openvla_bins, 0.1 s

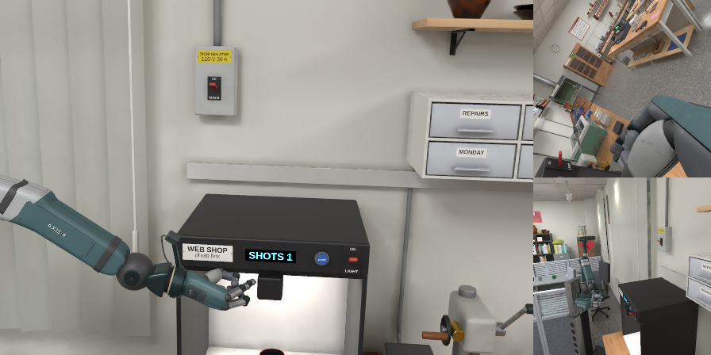R -35 221 1200, 80 -11 59, 53 58 -62, 0, tips 21 44 81, 17 48 124, 6 44 74. Camera 1814, 2 -98 -22

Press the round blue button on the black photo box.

122 129 125 128 129 127 0 128 128 128 128 128 128 128 128 128
